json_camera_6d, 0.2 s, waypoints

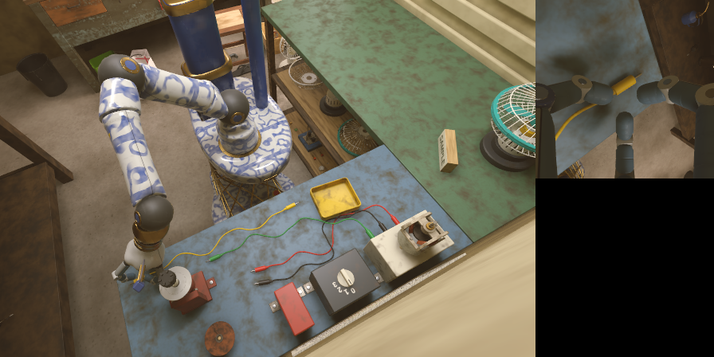R -330 249 738, -38 71 60, -86 -51 5, 26, tips 0 -21 133, 18 11 133, -18 11 133. Base. Camera 775, -7 -50 -86
{"arm": {"position": [-0.330, 0.249, 0.738], "rotation": [-0.342, 0.491, -0.801, -0.858, -0.510, 0.054], "gripper": 0.026, "thumb": [0.000, -0.021, 0.133], "index": [0.018, 0.011, 0.133], "middle": [-0.018, 0.011, 0.133]}, "base": [0.000, 0.000, 0.000]}

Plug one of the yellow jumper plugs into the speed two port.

{"arm": {"position": [-0.335, 0.263, 0.751], "rotation": [-0.353, 0.482, -0.802, -0.848, -0.526, 0.058], "gripper": 0.026, "thumb": [0.000, -0.021, 0.133], "index": [0.018, 0.011, 0.133], "middle": [-0.018, 0.010, 0.133]}, "base": [0.000, 0.000, -0.001]}
